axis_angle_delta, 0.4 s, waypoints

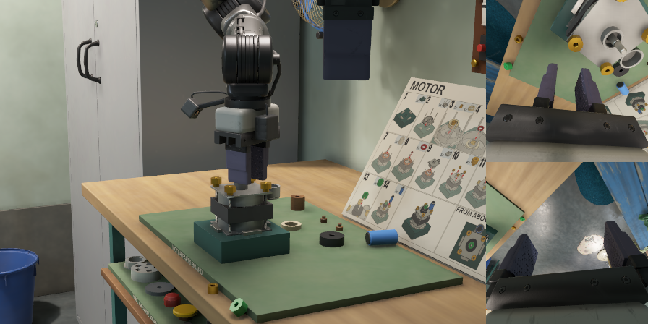R 420 -300 361, 0 0 -100, 0 -100 0, 94. L 289 130 154, 0 0 -100, 55 83 0, 28. Base. Camera 400 -1014 418, -10 97 -21, 99 10 0

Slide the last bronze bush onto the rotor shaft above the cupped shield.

right position: 0.0 0.0 0.0
left position: -3.9 -8.6 -3.1; rotation: 0.00 0.00 1.00 34.3
base: 0.0 0.0 0.0
